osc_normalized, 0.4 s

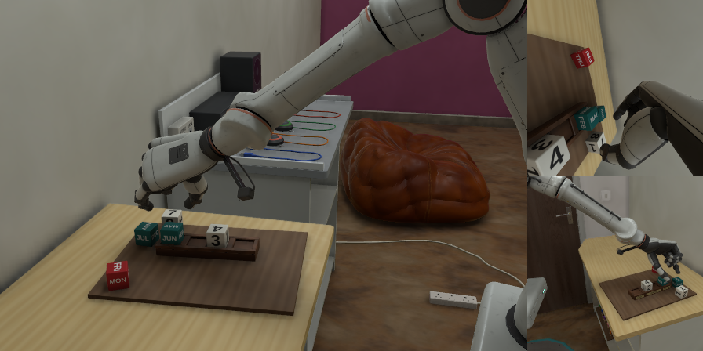R 795 -7 95, 44 -45 -78, 76 64 6, 38, tips 21 25 177, 21 108 178, 9 62 105, -14 57 94, -30 55 84. Camera 165 786 562, 43 -82 -38, -89 -45 -2

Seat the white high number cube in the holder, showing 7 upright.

[0.045, -0.049, -0.006, 0.185, 0.220, -0.212, 0.44, 0.000, 0.000, 0.000, 0.000, 0.000, 0.000, 0.000, 0.000, 0.000, 0.000, 0.000, 0.000, 0.000, 0.000, 0.000]
